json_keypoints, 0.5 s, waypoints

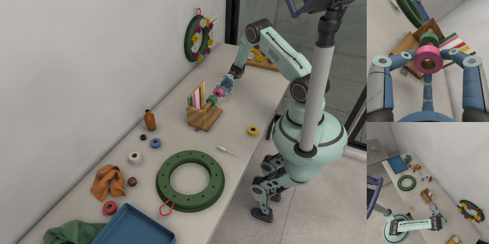R 424 -22 945, 2 100 -7, 91 1 41, 49, tips 0 -32 146, 29 17 146, -28 16 146. Base. Camera -64 995 1805, 44 -57 -69, -84 -53 -9
{"arm": {"points": [421.2, -142.1, 952.9, 392.4, -22.6, 930.3, 455.6, -22.1, 958.9], "thumb": [0.0, -32.1, 146.2], "index": [29.2, 16.6, 146.1], "middle": [-28.3, 16.0, 146.1]}, "base": [0.0, 0.0, 0.000]}

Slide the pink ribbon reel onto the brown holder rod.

{"arm": {"points": [419.4, -84.4, 954.1, 399.2, 35.2, 933.1, 449.0, 35.1, 956.0], "thumb": [0.0, -16.3, 140.8], "index": [9.0, 4.8, 138.1], "middle": [-8.9, 3.5, 138.1]}, "base": [0.1, -0.1, 0.000]}
